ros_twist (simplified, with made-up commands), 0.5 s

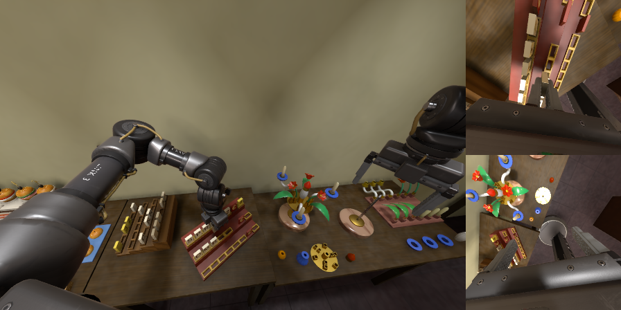R 450 -291 466, 0 0 -100, -59 -80 0, 110. L 424 156 163, -1 1 -100, -59 -80 0, 10. Camera 135 18 776, 76 18 -62, 22 -97 0

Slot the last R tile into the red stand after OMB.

right_twist: {linear: {x: 0.000, y: 0.000, z: 0.000}, angular: {x: 0.00, y: 0.00, z: 0.00}}
right_gripper: {position: 0.110}
left_twist: {linear: {x: 0.003, y: -0.025, z: -0.022}, angular: {x: -0.01, y: -0.01, z: -0.01}}
left_gripper: {position: 0.000}
